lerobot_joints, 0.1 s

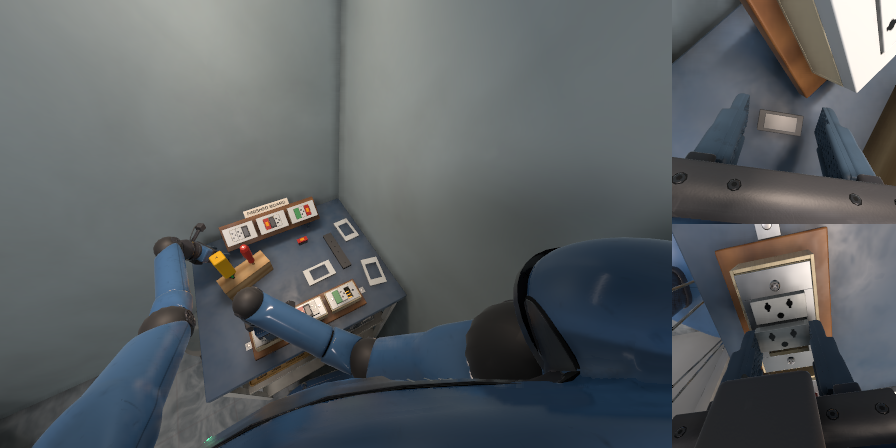R joints -52 14 92 0 -106 -48, 352 128 78, 0 0 -100, 99 17 0, 46. L joints 16 39 43 28 -68 113, 704 298 60, 37 -34 -86, -68 -73 0, 62. Torso joints 750. Base. Camera 103 -22 851, 60 -18 -78, -28 -96 0
{"right_j1.pos": -51.6, "right_j2.pos": 13.8, "right_j3.pos": 91.8, "right_j4.pos": 0.0, "right_j5.pos": -105.7, "right_j6.pos": -48.1, "right_grip.pos": 49, "left_j1.pos": 16.4, "left_j2.pos": 38.9, "left_j3.pos": 43.0, "left_j4.pos": 27.9, "left_j5.pos": -68.0, "left_j6.pos": 113.2, "left_grip.pos": 66, "t1.pos": 750.1, "forward.pos": 0.0, "left.pos": 0.0, "turn_left.pos": 0.0}

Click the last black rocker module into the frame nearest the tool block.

{"right_j1.pos": -51.5, "right_j2.pos": 13.9, "right_j3.pos": 91.3, "right_j4.pos": 0.2, "right_j5.pos": -105.1, "right_j6.pos": -48.2, "right_grip.pos": 39, "left_j1.pos": 16.4, "left_j2.pos": 39.1, "left_j3.pos": 42.5, "left_j4.pos": 28.0, "left_j5.pos": -67.9, "left_j6.pos": 113.0, "left_grip.pos": 66, "t1.pos": 750.0, "forward.pos": 0.1, "left.pos": -0.1, "turn_left.pos": 0.0}
